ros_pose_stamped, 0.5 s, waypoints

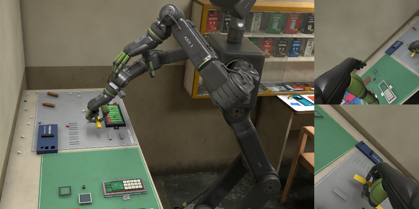R 578 -18 56, 0 -1 -100, 97 25 0, 3, tips 18 33 106, 18 58 108, 7 44 64, -10 42 56, -22 42 51. L 441 303 416, 0 0 -100, -100 0 0, 96, tips 15 12 123, 21 -106 124, 4 -106 125, -13 -107 122, -28 -104 102. Base. Camera 503 1431 840, -12 -90 -43, -99 9 7
right_pose: {position: {x: 0.5777, y: -0.0185, z: 0.0564}, orientation: {x: 0.614, y: 0.789, z: -0.003, w: 0.001}}
right_gripper: {position: 0.0028}
right_thumb: {thumb_x: 0.0176, thumb_y: 0.0334, thumb_z: 0.1065}
right_index: {index_x: 0.0185, index_y: 0.0580, index_z: 0.1077}
right_middle: {middle_x: 0.0066, middle_y: 0.0444, middle_z: 0.0636}
right_ring: {ring_x: -0.0104, ring_y: 0.0422, ring_z: 0.0565}
right_little: {little_x: -0.0219, little_y: 0.0418, little_z: 0.0515}
left_pose: {position: {x: 0.4408, y: 0.3034, z: 0.4159}, orientation: {x: -0.706, y: 0.708, z: 0.000, w: 0.002}}
left_gripper: {position: 0.0960}
left_thumb: {thumb_x: 0.0151, thumb_y: 0.0120, thumb_z: 0.1231}
left_index: {index_x: 0.0211, index_y: -0.1057, index_z: 0.1242}
left_middle: {middle_x: 0.0040, middle_y: -0.1062, middle_z: 0.1253}
left_ring: {ring_x: -0.0125, ring_y: -0.1069, ring_z: 0.1215}
left_little: {little_x: -0.0281, little_y: -0.1044, little_z: 0.1022}
base: {forward: 0.0000, left: 0.0000, turn_left: 0.000}

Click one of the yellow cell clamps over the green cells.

right_pose: {position: {x: 0.5841, y: -0.0097, z: 0.0526}, orientation: {x: 0.614, y: 0.789, z: -0.005, w: 0.001}}
right_gripper: {position: 0.0000}
right_thumb: {thumb_x: 0.0182, thumb_y: 0.0360, thumb_z: 0.1045}
right_index: {index_x: 0.0187, index_y: 0.0534, index_z: 0.1056}
right_middle: {middle_x: 0.0066, middle_y: 0.0445, middle_z: 0.0636}
right_ring: {ring_x: -0.0106, ring_y: 0.0425, ring_z: 0.0564}
right_little: {little_x: -0.0216, little_y: 0.0419, little_z: 0.0515}
left_pose: {position: {x: 0.4495, y: 0.3147, z: 0.4095}, orientation: {x: -0.707, y: 0.707, z: 0.000, w: -0.003}}
base: {forward: -0.0065, left: -0.0044, turn_left: -0.021}
